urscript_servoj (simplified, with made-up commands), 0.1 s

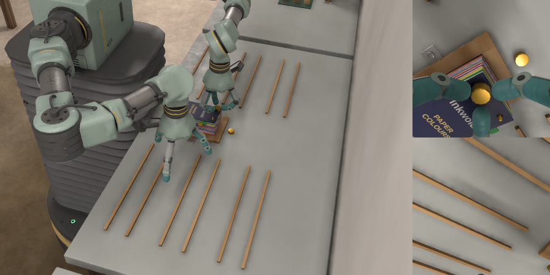R joints 96 62 -95 124 -121 108 118, 400 -292 120, 0 1 -100, 1 100 1, 142, tips 0 -82 147, 71 41 147, -71 41 147. L joints 90 11 -95 102 -123 102 58, 433 -21 71, -1 0 -100, 100 -2 -1, 24, tips 0 20 132, 17 -10 132, -17 -10 132. Torso joints 266. Base. Camera 690 -1065 968, -19 70 -69, 96 29 2
right: servoj([1.6830, 1.0755, -1.6509, 2.1630, -2.1182, 1.8834, 2.0663])
right: rq_move(0)
right: set_thumb([0.000, -0.082, 0.147])
right: set_index([0.071, 0.041, 0.147])
right: set_middle([-0.071, 0.041, 0.147])
left: servoj([1.5643, 0.1974, -1.6632, 1.7817, -2.1478, 1.7774, 1.0124])
left: rq_move(212)
left: set_thumb([0.000, 0.020, 0.132])
left: set_index([0.017, -0.010, 0.132])
left: set_middle([-0.017, -0.010, 0.132])
set_torso([0.266])
set_base([0.000, 0.000, 0.0000])

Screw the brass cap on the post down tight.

left: servoj([1.4976, 0.2009, -1.5794, 1.7850, -2.2535, 1.8899, 1.6386])
left: rq_move(211)
left: set_middle([-0.017, -0.009, 0.132])
set_base([0.000, 0.000, -0.0003])
